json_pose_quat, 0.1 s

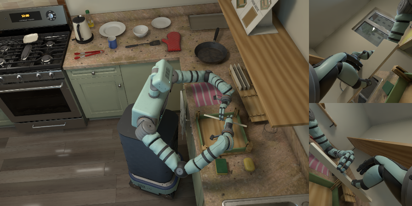R 528 -42 1160, 3 68 -73, 3 73 68, 26, tips 13 20 104, 18 58 106, 4 59 105. L 484 -1 1121, 10 -74 -66, 4 67 -74, 35, tips 14 -12 104, 18 -60 105, 4 -60 105. Base. Camera 508 -1023 2421, -27 60 -76, 94 34 -7
{"right": {"position": [0.528, -0.042, 1.160], "rotation": [0.007, 0.017, 0.930, 0.368], "gripper": 0.026, "thumb": [0.013, 0.020, 0.104], "index": [0.018, 0.058, 0.106], "middle": [0.004, 0.059, 0.105]}, "left": {"position": [0.484, -0.001, 1.121], "rotation": [0.056, -0.001, 0.912, -0.406], "gripper": 0.035, "thumb": [0.014, -0.012, 0.104], "index": [0.018, -0.060, 0.105], "middle": [0.004, -0.060, 0.105]}, "base": [0.000, 0.000, 0.000]}

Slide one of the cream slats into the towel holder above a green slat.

{"right": {"position": [0.527, -0.039, 1.155], "rotation": [0.005, 0.021, 0.932, 0.362], "thumb": [0.013, 0.020, 0.105], "index": [0.018, 0.058, 0.105], "middle": [0.004, 0.058, 0.105]}, "left": {"gripper": 0.020, "thumb": [0.014, -0.028, 0.102], "index": [0.017, -0.052, 0.103], "middle": [0.003, -0.054, 0.103]}}
